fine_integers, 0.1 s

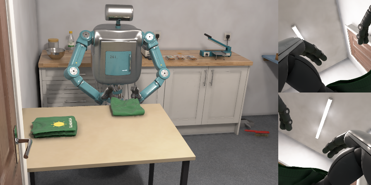R 484 -69 61, 94 34 -9, 8 3 100, 77, tips 15 1 125, 21 93 126, 4 92 125. L 477 50 58, 93 -36 -2, -2 1 -100, 78, tips 15 0 125, 21 -93 126, 4 -92 125. Base. Camera 2498 -376 856, -91 21 -35, 21 98 5
48443,-6863,6064,10794,15384,14122,7666,1542,80,12463,2110,9283,12559,425,9208,12524,47681,5009,5841,-10201,14959,-14656,7762,1525,27,12474,2122,-9261,12571,403,-9210,12518,0,0,0

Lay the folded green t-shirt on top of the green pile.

48569,-6857,5730,10815,15494,14007,6871,1541,487,12463,2110,8869,12559,425,8694,12524,47135,5080,5448,-10205,14954,-14655,7387,1526,-85,12475,2121,-9156,12572,399,-9100,12518,22,-2,0
